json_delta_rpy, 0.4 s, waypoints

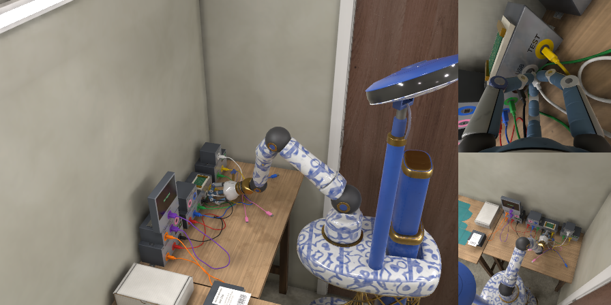R 639 -196 867, 88 -14 -44, -44 3 -90, 8, tips 0 -10 144, 13 5 145, -11 5 145. Base. Camera 140 1453 2189, 20 -82 -54, -98 -21 -4

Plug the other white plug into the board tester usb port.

{"arm": {"position": {"x": 5.5, "y": -0.7, "z": 0.8}, "rotation": {"roll": 0.0, "pitch": -0.1, "yaw": 0.1}, "grip": 0.00, "thumb": {"thumb_x": 0.0, "thumb_y": 5.5, "thumb_z": -2.8}, "index": {"index_x": -13.8, "index_y": -5.9, "index_z": -7.0}, "middle": {"middle_x": 13.0, "middle_y": -5.0, "middle_z": -7.0}}, "base": {"forward": -0.1, "left": 0.0, "turn_left": 0.0}}
